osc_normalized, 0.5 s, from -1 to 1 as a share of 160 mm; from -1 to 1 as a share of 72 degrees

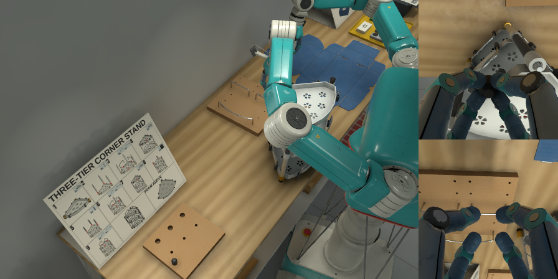R 476 -352 196, 7 30 -95, -56 80 21, 26, tips 0 -20 123, 19 0 123, 0 20 123, -19 0 123. L 433 5 335, 0 0 -100, 50 -87 0, 12, tips 0 12 122, 12 0 123, 0 -13 122, -13 0 122. Camera 243 980 1268, 25 -58 -77, -92 -39 0

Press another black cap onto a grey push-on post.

[0.000, 0.000, 0.000, 0.000, 0.000, 0.000, 0.59, 0.000, 0.000, 0.000, 0.000, 0.000, 0.000, 0.000, 0.000, 0.000, 0.000, 0.000, 0.000, -0.051, -0.324, 0.066, -0.002, 0.000, 0.003, 0.99, 0.000, 0.000, 0.000, 0.000, 0.000, 0.000, 0.000, 0.000, 0.000, 0.000, 0.000, 0.000]
